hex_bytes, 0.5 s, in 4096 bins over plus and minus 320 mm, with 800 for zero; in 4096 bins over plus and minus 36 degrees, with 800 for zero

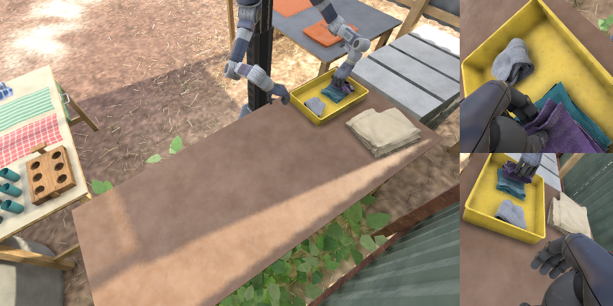R 162 926 899, 0 100 0, 98 0 21, 47, tips 15 16 124, 21 78 126, 3 78 126, -13 79 122, -28 80 110. L 575 1066 1163, 18 98 12, 81 -22 54, 4, tips 16 -40 123, 21 -59 125, 4 -59 125, -12 -54 121, -27 -55 109. Base. Camera 1959, -8 84 54, 100 9 0

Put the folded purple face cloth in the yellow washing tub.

80080080080080080082F8008008008008008008008008008008008008008008007FE78384682C800800FFF800800800800800800800800800800800800800800800800800800
